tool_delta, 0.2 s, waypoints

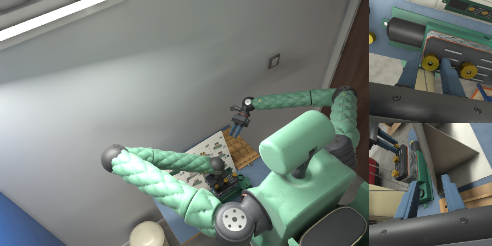R 142 1433 1086, -52 50 -69, -48 50 72, 35. L 23 1481 782, 0 100 0, 82 0 57, 32. Base. Camera 1636, -8 76 64, 99 10 0

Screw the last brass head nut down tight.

R499500500 L500500501500500444500 B500500500
